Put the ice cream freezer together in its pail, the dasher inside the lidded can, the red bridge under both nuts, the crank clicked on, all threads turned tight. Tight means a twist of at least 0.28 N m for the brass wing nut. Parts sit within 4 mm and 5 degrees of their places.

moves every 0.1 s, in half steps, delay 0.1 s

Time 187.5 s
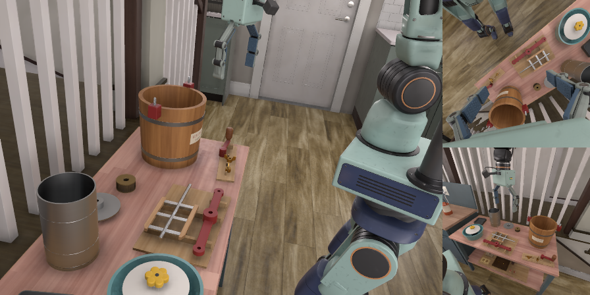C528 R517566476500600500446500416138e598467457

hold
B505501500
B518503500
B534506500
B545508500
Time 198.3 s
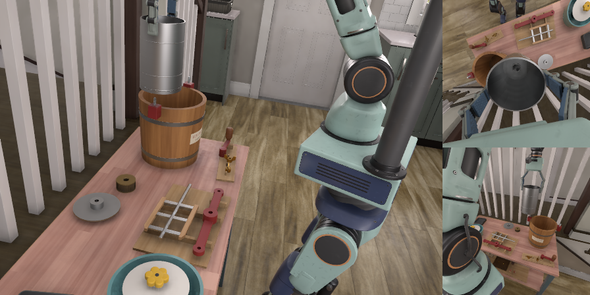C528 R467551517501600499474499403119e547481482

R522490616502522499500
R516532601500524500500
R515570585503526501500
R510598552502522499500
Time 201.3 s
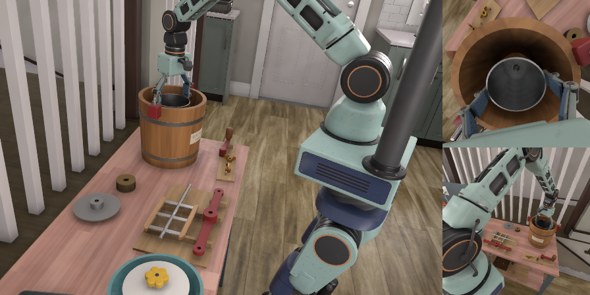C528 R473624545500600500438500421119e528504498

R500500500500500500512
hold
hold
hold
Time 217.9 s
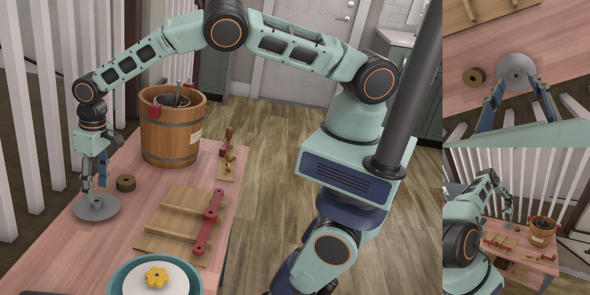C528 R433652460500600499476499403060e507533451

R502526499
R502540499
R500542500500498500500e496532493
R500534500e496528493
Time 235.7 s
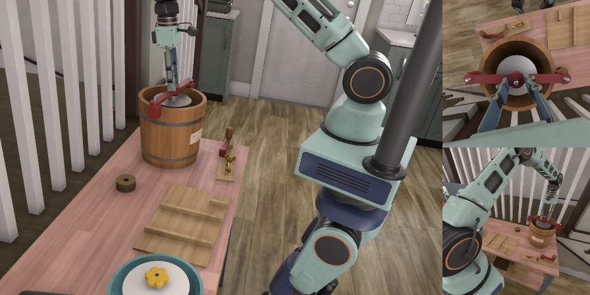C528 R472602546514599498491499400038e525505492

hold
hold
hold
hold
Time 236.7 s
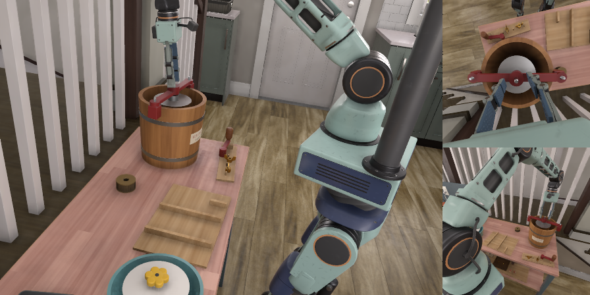C528 R472595546513599498491499400056e527502491

R549462480501498502500e536444467
R587500464500496504500e557422451
R607530453501496506500
R605548454500496504500
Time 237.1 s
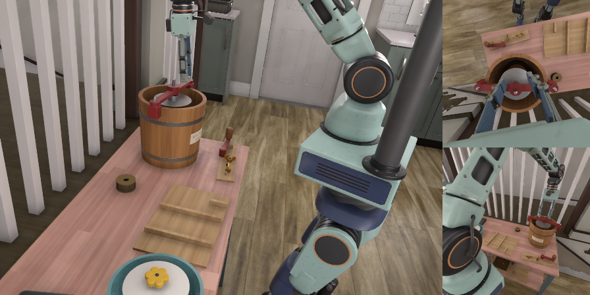C528 R488593539510600499493500400056e538487483

R601558456499496503500
R601562456499498503500
R598568458500498504500
R588578461500496504500
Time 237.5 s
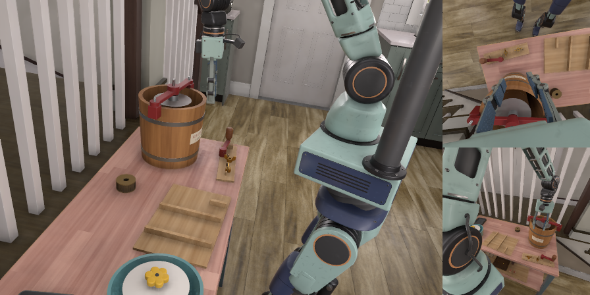C528 R510607530506600500495500400056e549479479

R573592467499496503500
R563604473500496504500
R543610483500496504500
R530616488500496504500
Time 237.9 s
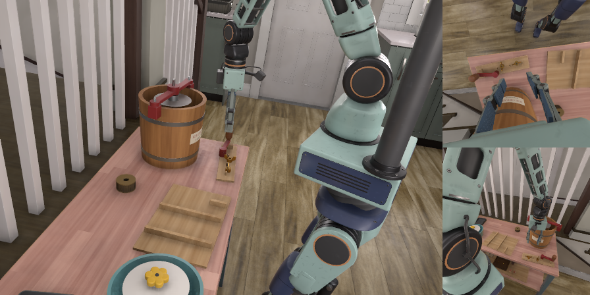C528 R523628524502600500498500400056e546482486

R515612494500498504500
R505596497
R500566500
R500542500
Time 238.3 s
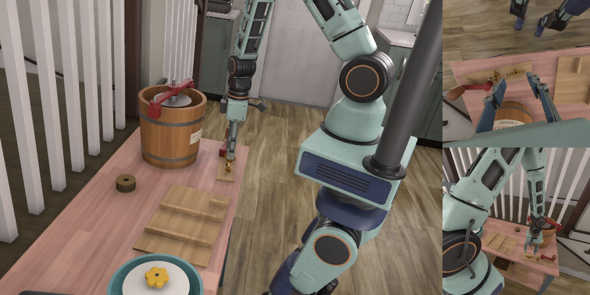C528 R525649523501600500499500400056e539495501

R498518501501498502500
hold
hold
hold
hold
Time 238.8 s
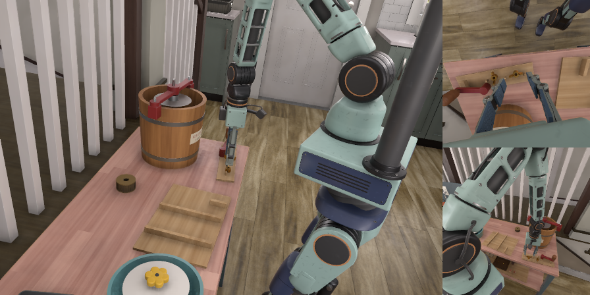C528 R525651523500600500500500400056e538496503

R503510501
R504522503
R501530502
R501534502
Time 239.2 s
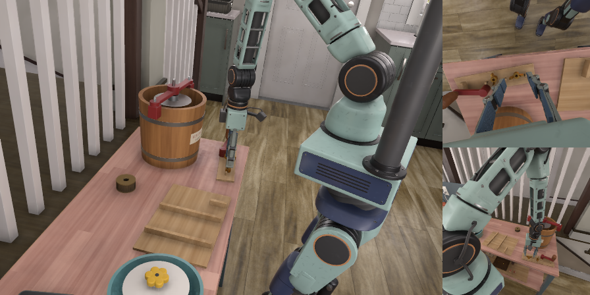C528 R526655524500600500500500400056e537499506

R501528502
R500516500
hold
hold
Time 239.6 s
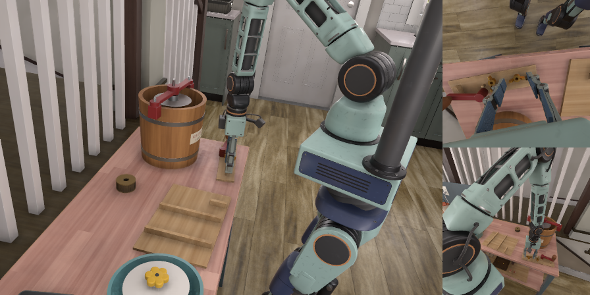C528 R526659524500600500500500400056e536503509

R500500500498500501473
hold
R500500500500500500500
hold
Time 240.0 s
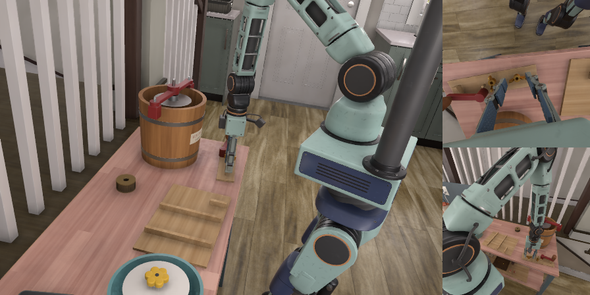C528 R526659524500600500500500400041e536503509

hold
hold
hold
hold
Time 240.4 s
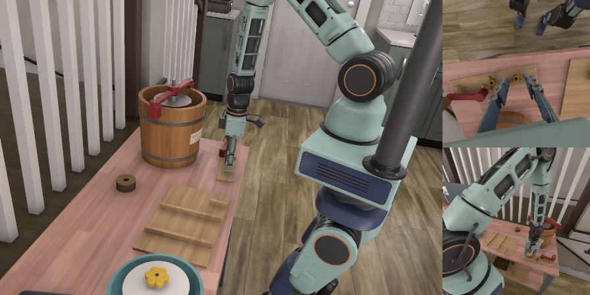C528 R526659524500600500500500400041e536503509

hold
hold
R501502502
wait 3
R500486500
R500466500500498500500
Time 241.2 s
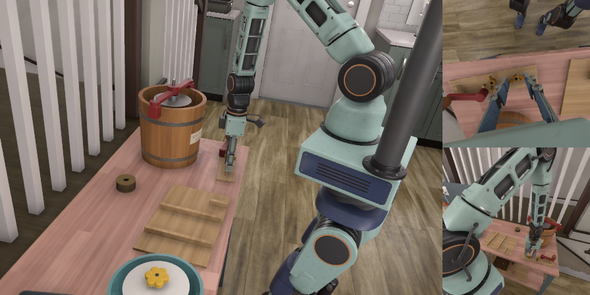C528 R526659524500600500500500400041e537502509

R500434500500484500500e517448452
R500408500500468500500e533430434
R496390500500444500500
R492384498499422498500
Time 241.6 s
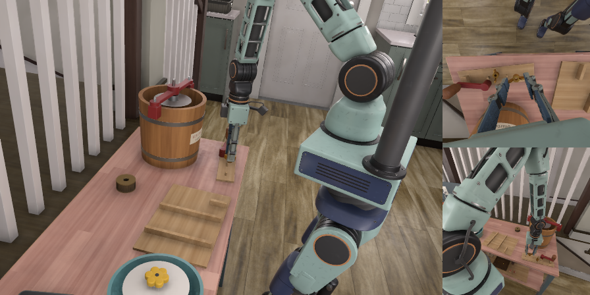C528 R526643524499600500517500401041e544488497

R480384497499410498500
R467390498501406497500
R448396496502402499500
R434404492500402500500
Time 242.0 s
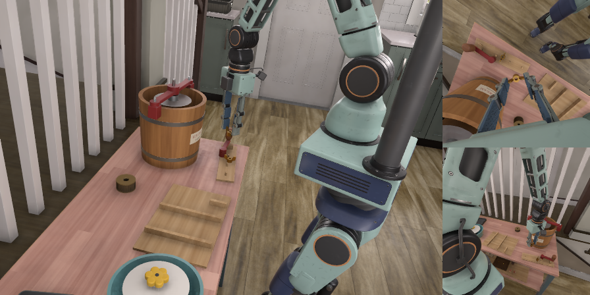C528 R520619523500600500574500433041e558476487

R420418491500406500500
R407426492500408500500
R401436490500412500500
R398442489498416501500
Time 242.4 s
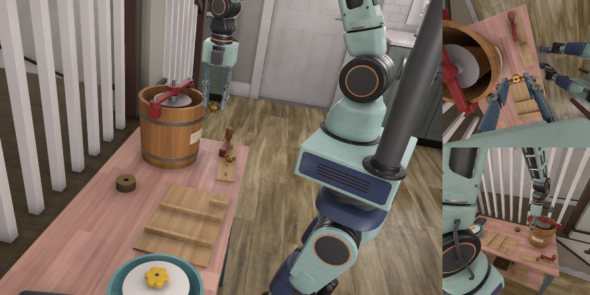C528 R502601521500600500600500496041e560475486

R396444488498420501500
R396448488498426501500e458522511
R393452488499424503500
R399464486499422503500
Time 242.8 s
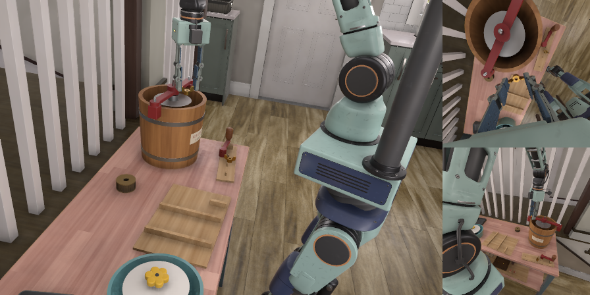C528 R480589519501600499585500553041e551480489

R416486491501420502500
R438510495501426502500
R466524496499452503500
R488526500499482503500
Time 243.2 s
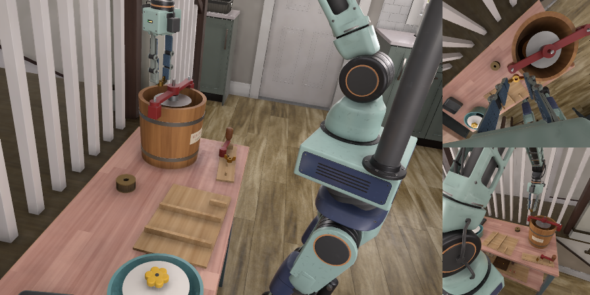C528 R463588516501600500544500590041e542488494

R500516500
hold
hold
hold
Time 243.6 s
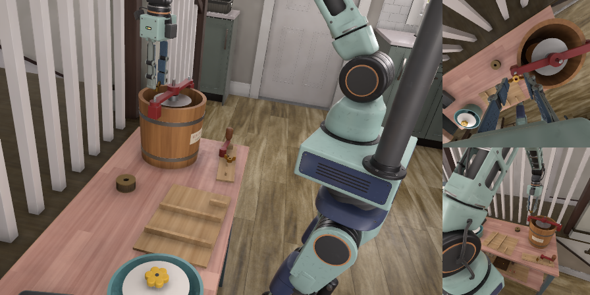C528 R463591516500600499541501591041e542488494

hold
R497508499
R496518497502500499500
R496524497
R498526496
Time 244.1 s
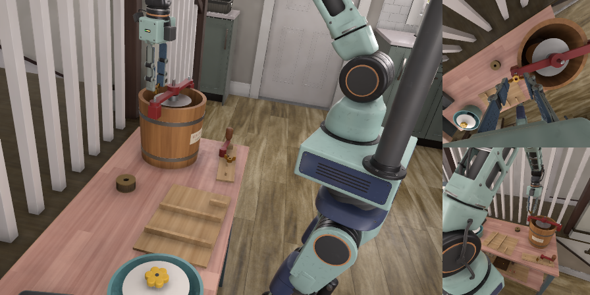C528 R462594516500600500541500591041e541489494

R499522498
R498518501
R500516500e498508513
R500514500e500508516
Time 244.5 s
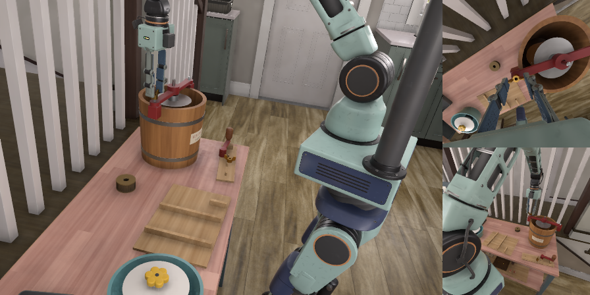C528 R462598516500600500541500591041e540491496

R500508500
hold
hold
R500508500500548500500
R500506500500598500500
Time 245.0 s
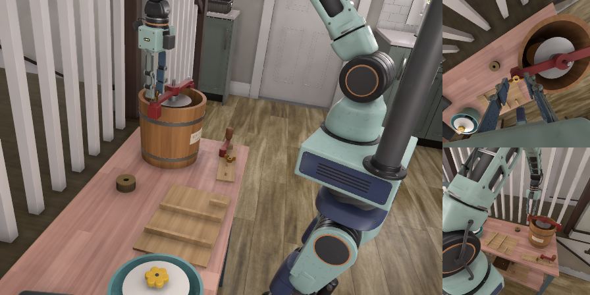C528 R462598516500600500544500590041e540491496

R500506500500618500500
R499506498500618500500
R499506498500620500500
R499506498500620500500
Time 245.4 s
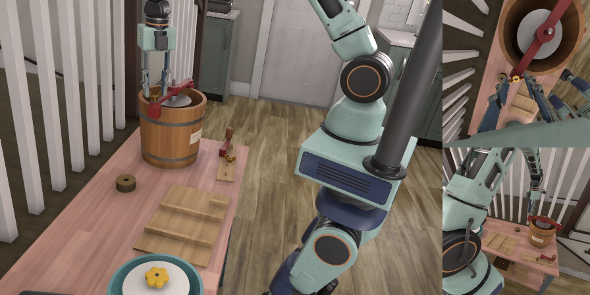C528 R462598516500600500597500526041e537490491

R497506499500620500500
R497506499500620500500e486502466
R497506499500618500500
R497506499500618500500
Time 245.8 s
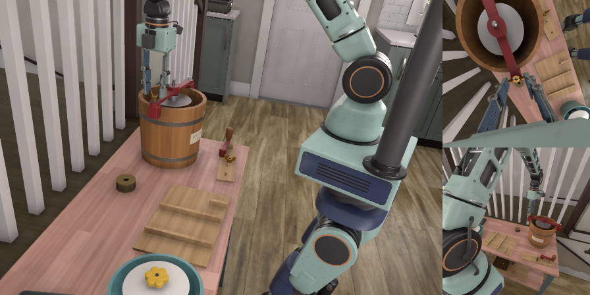C528 R462598516500600500581500442041e535490484

R496506497500620500500
R496504497500620500500
R496504497500618500500
R496504497500618500500e485506467
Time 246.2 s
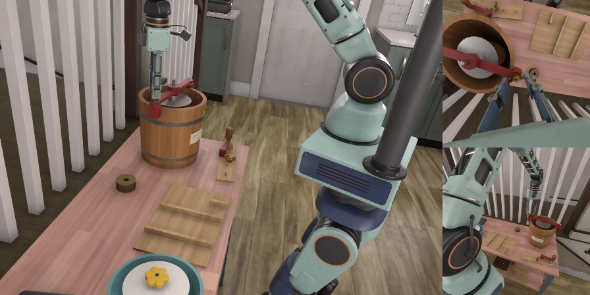C528 R462598516500600500507500400041e533491479

R496504497500620500500
R496504497500618500500
R496504497500618500500
R496504497500620500500
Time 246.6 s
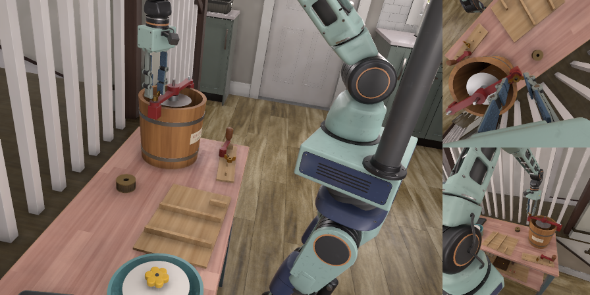C528 R462598516500600500428500431041e530492473

R496504497500620500500e481516465
R496504497500618500500
R496504497500618500500
R496504497500618500500
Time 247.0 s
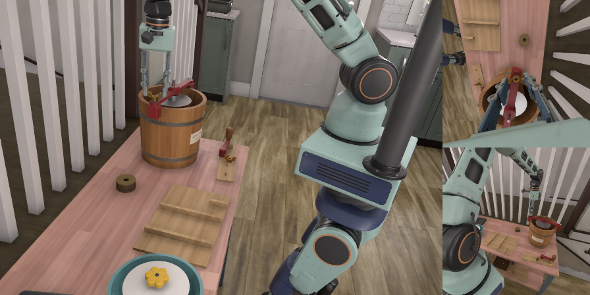C528 R462598516500600501401500512041e527495466

R496504497500618500500
R496504497499618498500
R496504497499618498500e478528469
R496504497499620498500
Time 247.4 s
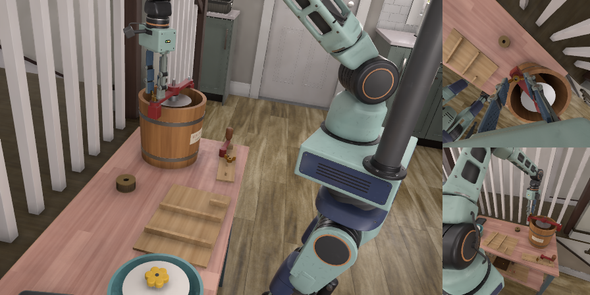C528 R462598516500600501446499584041e524499460

R496504497499618498500
R498504496498620501500
R497504495498620501500
R497504495497612499500
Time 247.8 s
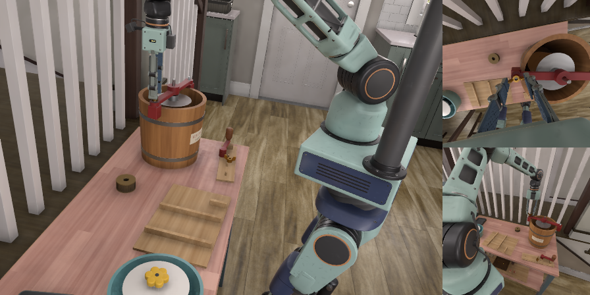C528 R462598516500600501529499596041e521504454

R495504496497570499500e485524485
R498504496498526501500
hold
hold
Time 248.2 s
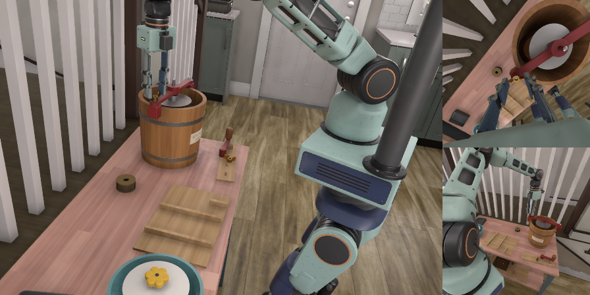C528 R462598516500600501566499575041e519506452

R495504496498452501510
R495506496498402501500
R496504497498382501500
R498500501501382502500
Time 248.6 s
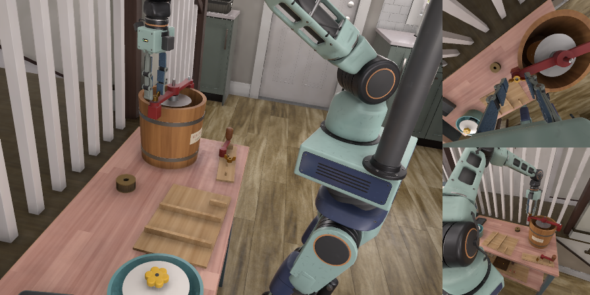C528 R462599516501600500526500597051e521503456

R500500500501382502500
R500502500500382500500
R500502500498384501500e513484525
R500500500498384501500
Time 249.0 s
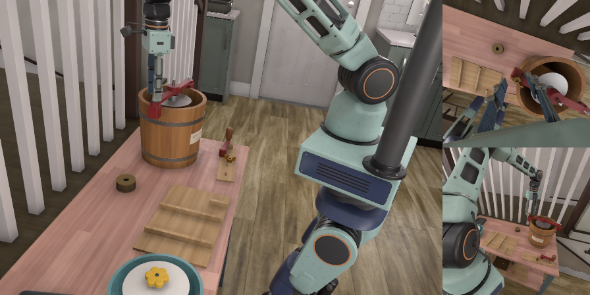C528 R462600516500600501442500581051e524498462

R501500502500382500500
R500500500501382502500
R500502500501384502500
R500502500500384500500
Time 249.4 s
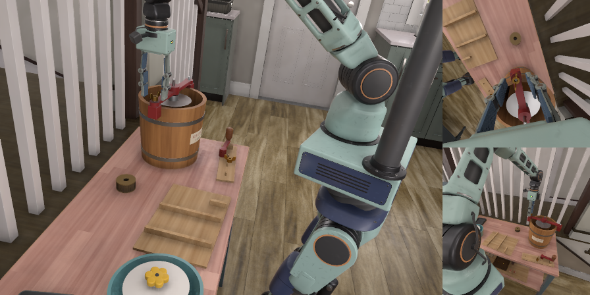C528 R462600516500600500400500508051e527495468

R498500501500380500500
R501502502500382500500
R502502499500382500500e511492524
R500502500500384500500
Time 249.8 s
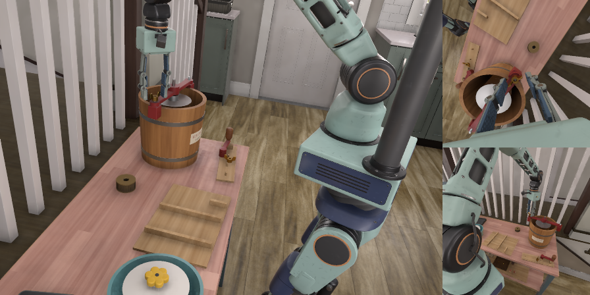C528 R462600516500600500431500428051e530492474

R500502500500384500500
R501500502500382500487
R500500500500382500500
R500502500500390500500
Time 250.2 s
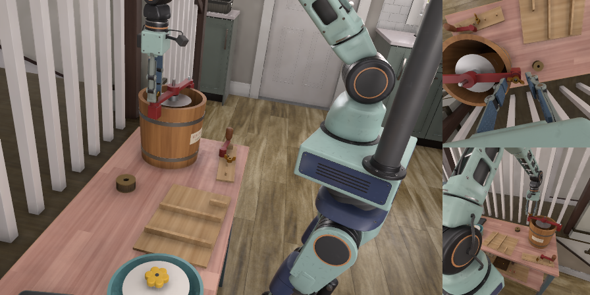C528 R462600516500600500511500401045e533491480

R500502500500430500500
R500500500500476500500
hold
R500500500500500500500
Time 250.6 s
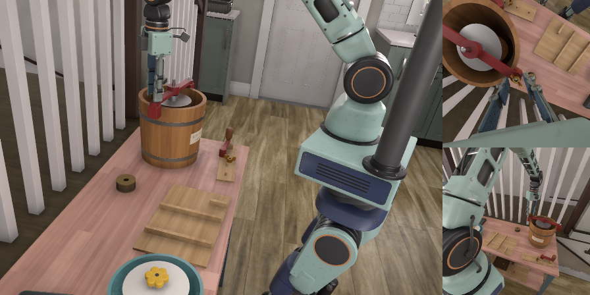C528 R462601516500600500551500414038e534491483

hold
hold
R500500500500550500474
R500502500500598500500e486504471
R499502498500616500500
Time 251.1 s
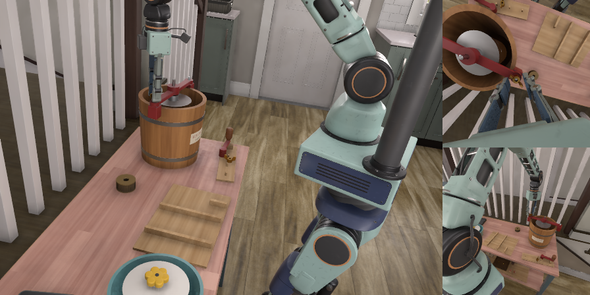C528 R462601516500600500518500402027e533491480

R499500498500618500500
R499500498498618501500
R499500498500618500500
R498500496500618500493
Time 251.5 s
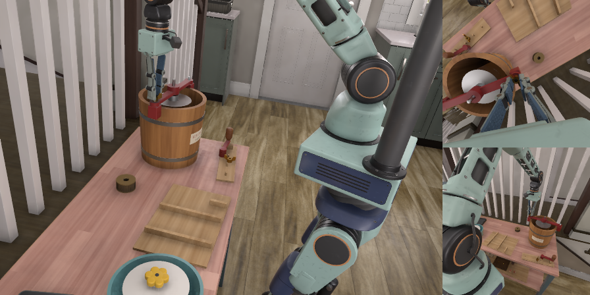C528 R462601516500600500435500424017e530493474

R498500496500618500504e484512466
R498500496500616500500
R498500496500618500500
R498500496500618500500
